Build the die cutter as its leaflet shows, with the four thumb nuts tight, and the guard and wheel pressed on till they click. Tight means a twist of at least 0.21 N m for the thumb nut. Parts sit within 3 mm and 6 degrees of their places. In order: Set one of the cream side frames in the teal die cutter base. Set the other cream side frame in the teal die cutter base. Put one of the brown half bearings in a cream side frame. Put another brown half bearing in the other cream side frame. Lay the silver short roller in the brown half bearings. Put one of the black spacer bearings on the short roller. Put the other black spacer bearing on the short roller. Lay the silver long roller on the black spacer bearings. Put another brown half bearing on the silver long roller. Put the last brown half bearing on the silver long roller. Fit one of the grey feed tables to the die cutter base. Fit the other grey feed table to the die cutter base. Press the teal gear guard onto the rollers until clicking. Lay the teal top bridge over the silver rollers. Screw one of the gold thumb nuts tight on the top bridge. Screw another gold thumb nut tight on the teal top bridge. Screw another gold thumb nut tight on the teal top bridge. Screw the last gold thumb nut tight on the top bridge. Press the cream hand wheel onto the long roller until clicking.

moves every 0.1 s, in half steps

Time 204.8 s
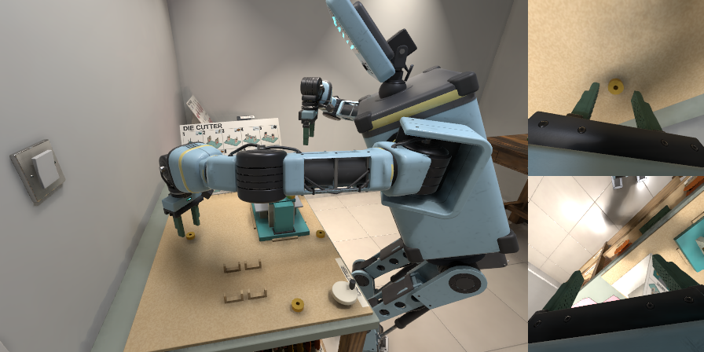C526 R547583507500600499465499406110e587561564 L440620407500600499449499414052e499551358

L501542502502500499500
L500524500
hold
hold
L500500500500500500461
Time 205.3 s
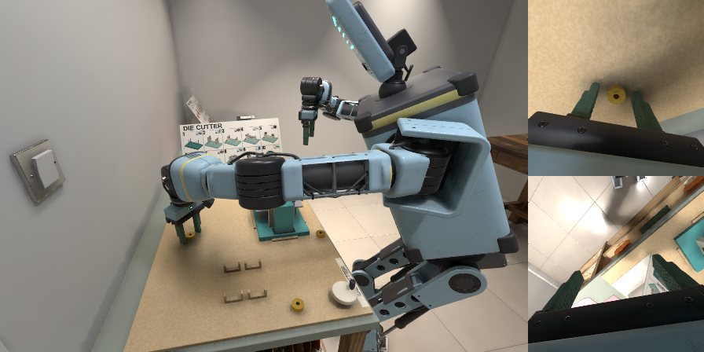C526 R547583507500600499465499406110e587561564 L441626407500600500449500414052e499554358

hold
hold
hold
hold
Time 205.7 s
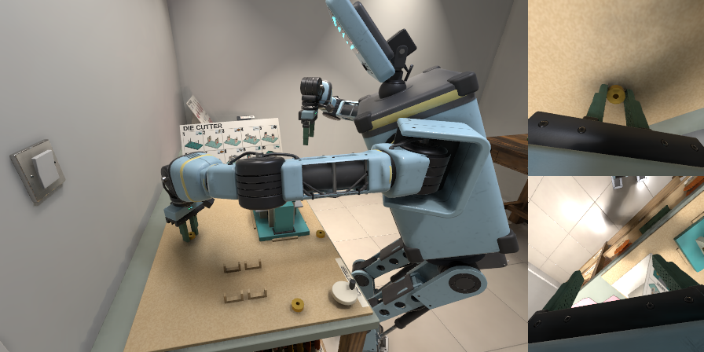C526 R547583507500600499465499406110e587561564 L440626407500600500449500414027e499554358

hold
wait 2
L500474500500492500500
L500442500500482500500
L503412503500466500500e503452495
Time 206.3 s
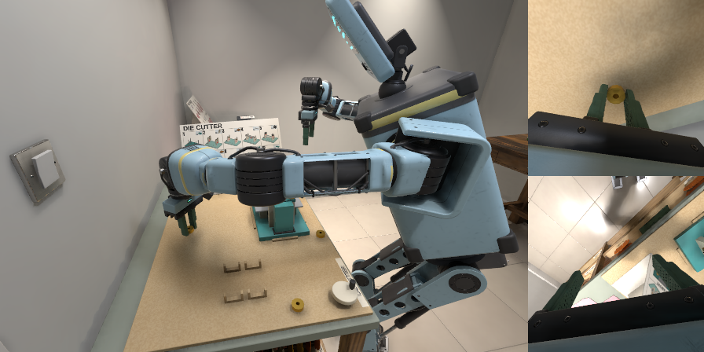C526 R547583507500600499465499406110e587561564 L440617407500600500458500409027e499552357

L514396510500448500500e503440497
L536400529500440500500e506442494
L560418546499438498500e508450493
L578446562499436498500e510458499
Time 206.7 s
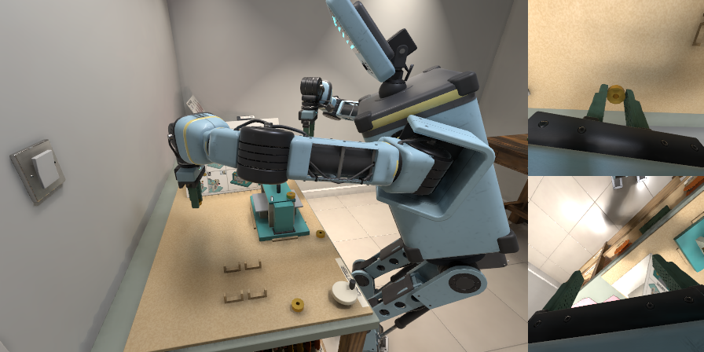C526 R547583507500600499465499406110e587561564 L450597414500600500503500400027e501539355

L589470571500436500500
L596488573499436498500
L597488577501436497500
L596490575502436499500e504468532
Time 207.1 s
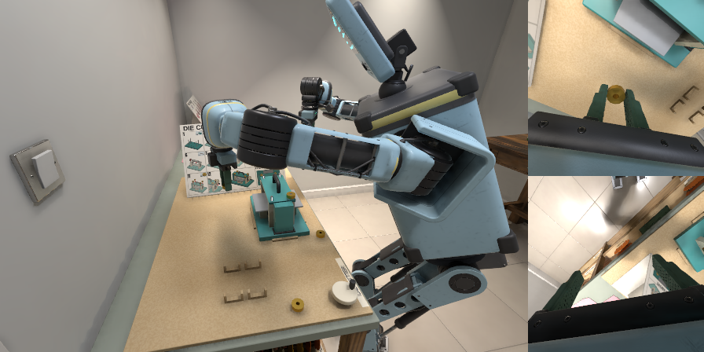C526 R547583507500600499465499406110e587561564 L471594430500600500549500413027e502533358

L596490575500436500500
L596488575499436498500
L591488570501438497500
L576492556502450499500e508472546
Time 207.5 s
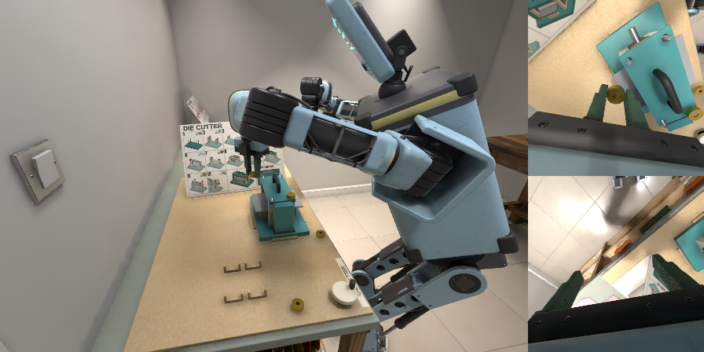C526 R547583507500600499465499406110e587561564 L490592445500600500581500441027e503526369

L557494541500464500500
L530498522500480500500
hold
hold
